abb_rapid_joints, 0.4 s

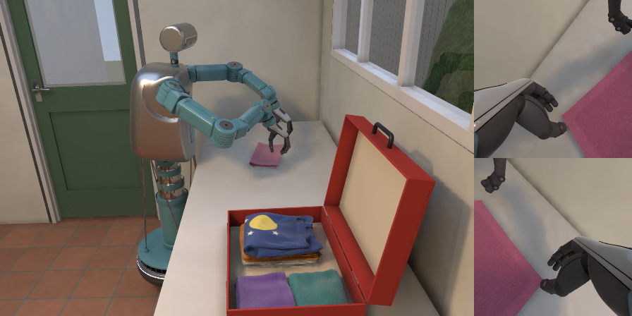R joints 66 39 -63 104 42 -86 60, 540 -182 79, -17 1 -99, 98 -7 -17, 30, tips 15 24 124, 21 70 125, 4 70 125. L joints 99 17 -107 78 71 -54 52, 594 51 77, -16 5 -99, -94 31 17, 36, tips 15 -22 124, 21 -72 125, 4 -72 125. Torso joints 261. Base. Camera 293 -1876 749, 3 92 -38, 100 -5 -5
T_ROB_R: MoveAbsJ [66.4,38.9,-63.4,103.8,42.5,-85.9,59.8], vmax, fine, tool0;
T_ROB_R: g_MoveTo 30.4;
T_ROB_R: Set_thumb [14.6,24.2,124.2];
T_ROB_R: Set_index [21.0,69.5,125.4];
T_ROB_R: Set_middle [3.9,69.7,125.5];
T_ROB_L: MoveAbsJ [99.0,17.4,-107.4,78.1,70.8,-53.9,52.5], vmax, fine, tool0;
T_ROB_L: g_MoveTo 35.6;
T_ROB_L: Set_thumb [14.9,-21.7,124.3];
T_ROB_L: Set_index [21.3,-72.2,125.5];
T_ROB_L: Set_middle [3.9,-72.3,125.4];
Set_torso [261.3];
Set_base [0.0,0.0,0.0];

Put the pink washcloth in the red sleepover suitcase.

T_ROB_R: MoveAbsJ [66.6,44.3,-62.3,110.1,46.4,-78.3,47.7], vmax, fine, tool0;
T_ROB_R: g_MoveTo 40.3;
T_ROB_R: Set_thumb [15.1,18.8,124.3];
T_ROB_R: Set_index [21.0,74.8,125.4];
T_ROB_R: Set_middle [4.0,75.1,125.5];
T_ROB_L: MoveAbsJ [101.2,22.3,-107.3,83.4,73.0,-46.9,40.2], vmax, fine, tool0;
T_ROB_L: g_MoveTo 41.4;
T_ROB_L: Set_thumb [14.9,-18.6,124.3];
T_ROB_L: Set_index [21.3,-75.0,125.5];
T_ROB_L: Set_middle [3.9,-75.0,125.4];
Set_base [-0.1,0.0,0.0];
